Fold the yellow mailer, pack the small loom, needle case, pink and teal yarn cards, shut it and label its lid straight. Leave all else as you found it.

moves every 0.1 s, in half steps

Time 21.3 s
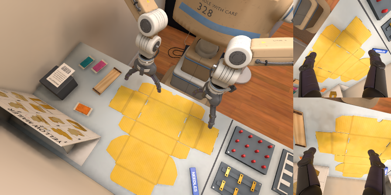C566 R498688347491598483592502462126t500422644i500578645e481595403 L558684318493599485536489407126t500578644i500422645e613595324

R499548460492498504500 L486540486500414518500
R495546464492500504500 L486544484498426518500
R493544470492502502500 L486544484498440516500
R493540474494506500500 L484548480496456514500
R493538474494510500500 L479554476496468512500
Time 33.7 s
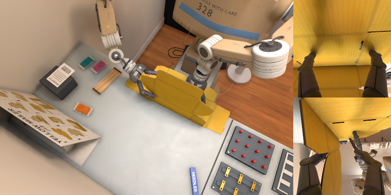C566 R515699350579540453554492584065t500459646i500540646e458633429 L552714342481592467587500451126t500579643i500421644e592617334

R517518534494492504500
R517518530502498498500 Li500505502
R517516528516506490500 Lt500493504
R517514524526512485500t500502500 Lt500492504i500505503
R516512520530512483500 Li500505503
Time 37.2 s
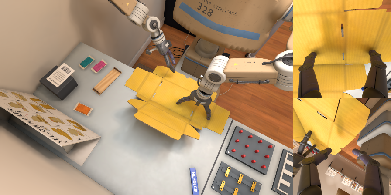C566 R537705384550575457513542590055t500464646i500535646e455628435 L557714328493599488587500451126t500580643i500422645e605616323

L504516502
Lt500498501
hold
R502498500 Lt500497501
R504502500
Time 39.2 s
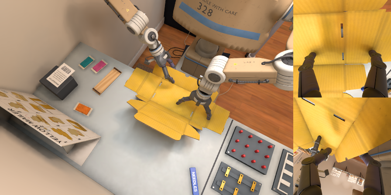C566 R534701368554576465522528593061t500464646i500541647e458623425 L557714328493599487588500452126t500579643i500421644e605616323

R475474451514506492500i500490499 Lt500494503
R473486449514506492500i500489499
R471496449512506494500i500489499
R475506455512504494500i500488499 Lt500493503i500505502
R477512459512504494500i500489498
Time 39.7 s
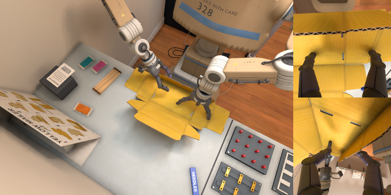C566 R527701357558576472527515595057t500464646i500538647e461621420 L557714328493599487588500452126t500579644i500421644e605616323

R479518462510506496500i500489498
R483520468508506498500
R490516480
Ri500490499 Li500506502
R504492506496500502500
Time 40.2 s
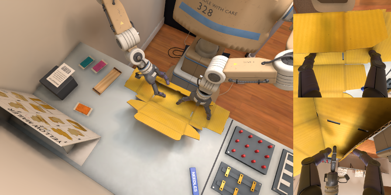C566 R524704352559576474530509595056t500464646i500536646e464623416 L557714328493599487588500452126t500579644i500421644e605616323

R512482518492498504500e490486516
R521474532488496506500e484482520 Li500506503
R529476543486494508500e485482526
R531484549484494508500i500496499 Li500507504
R533494551484494508500i500499500
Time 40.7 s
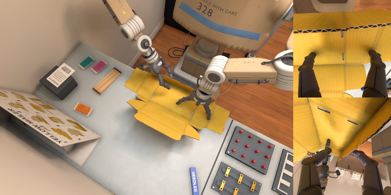C566 R530699361556576468525521594048t500464646i500529646e460620422 L557714328493599487588500452126t500579644i500421644e605616323

R531504547486494508500i500501500
R521508540t500497500i500506501
R489516530502506496500t500486500i500519501 Li500507503
R455524525512518488500i500519501 Li500508503
R437530523518524482500i500514500
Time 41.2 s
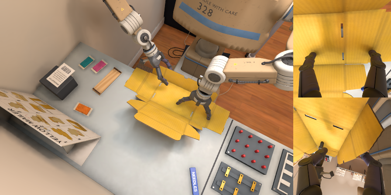C566 R527704370556575465532520593078t500451646i500546647e456624430 L557714328493599487588500452126t500579644i500421644e605616323

R434532521518522482500
R440532517516520482500 Lt500492503
R446528515514516484500e493510532 Li500508503
R456526515512514488500i500501500
R464520511510510490500
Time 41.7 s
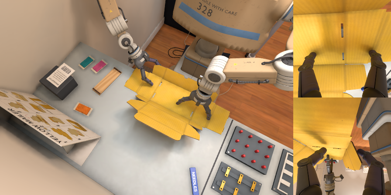C566 R512712374561571465547503588083t500450646i500549647e453628441 L557714328493599487588500452126t500579643i500422644e605616323

R482512506506506494500 Lt500491504
R496502502 Li500509503
R502498500 Lt500490504
Li500509504
R502496496
R494490482 Lt500490504
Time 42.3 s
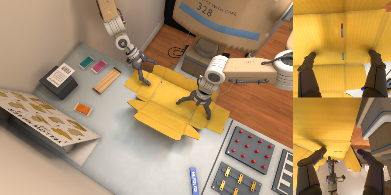C566 R510713374562571465549500587083t500450646i500550647e453629442 L557714328493599487588500452126t500579644i500421644e605616323

R485484464 Lt500490504i500510504
R479480452
R481480448502498500500 Lt500489504
R493480446
R509484448500500500500i500497500 Li500511504
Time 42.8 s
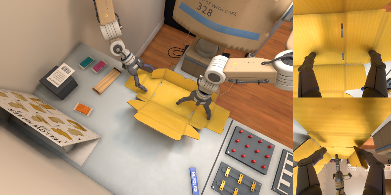C566 R506709363562571467548499588087t500450646i500553647e455627434 L557714328493599487588500452126t500579644i500421644e605616323

R529486455i500496500 Li500511505
R543488463i500495500 Lt500489505
R555490477i500495500 Lt500488505
R556492485i500496500 Li500512505
R540496493
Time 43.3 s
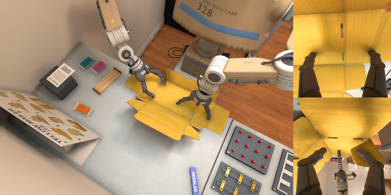C566 R516707355562571466548500588082t500450646i500548646e459628425 L557714328493599487588500452126t500579644i500421644e605616323

R518496500
R484492510e494488510
R456488521i500501501
R435488527 Li500513504
R425492534i500502500
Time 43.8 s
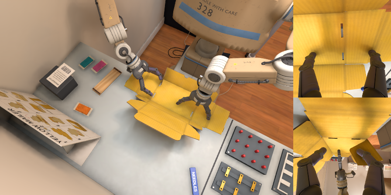C566 R511705358562570466548500588082t500450646i500548647e457625430 L557714328493599487588500452126t500579644i500421644e605616323

R421500536i500502500
R427508534 Li500513505
R442514519 Lt500489504
R460516499
R475518469 Li500514505
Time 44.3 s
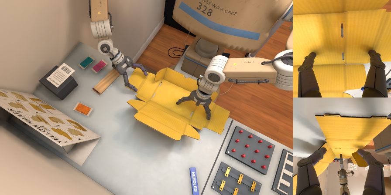C566 R493708363562570466548500588083t500450646i500550647e455625436 L557714328493599487588500452126t500579644i500421644e605616323

R485518446
R513518450
R539518469 Li500514506
R550510493
R544498511
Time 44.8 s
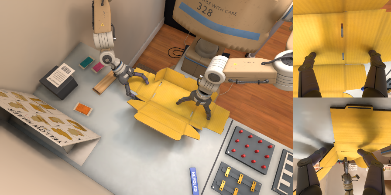C566 R497712354562571466548500588083t500450646i500550647e458630427 L557714328493599487588500452126t500579644i500421644e605616323

R541480531
R539470543e483480534 Li500515505
R543468537e487480526
R547474523e494486514 Lt500488505
R552482501t500502500
